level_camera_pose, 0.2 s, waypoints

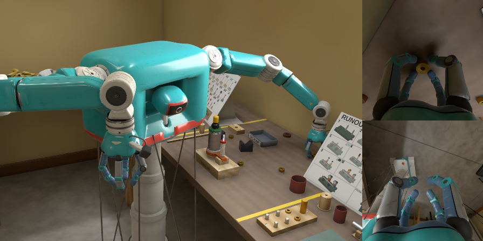R -120 450 735, 1 100 1, -100 1 2, 28, tips 0 -21 123, 21 0 123, 0 21 123, -21 0 123. L 616 759 1493, 1 100 0, 47 0 -88, 36, tips 0 25 123, 24 0 123, 0 -25 122, -24 0 123. Base. Camera 771, 1 38 93, 100 -3 0
R470612434501600501400501502028t500500500i500500500m500500500r500500500 L654690623501600500547500412036t500500500i500500500m500500500r500500500 B500500500

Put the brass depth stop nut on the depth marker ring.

Rt500501500 Lm500500501
